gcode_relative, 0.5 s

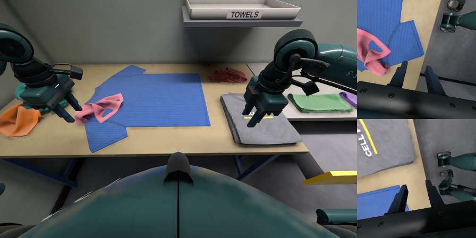R 376 -230 995, 1 0 -100, -100 1 -1, 40. L 389 342 1004, 1 0 -100, -100 0 -1, 40. Base. Head 0 50. Camera 106 0 1310, 64 0 -77, 0 -100 0

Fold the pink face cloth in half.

M100 (base) 0.0 67.5 -0.1
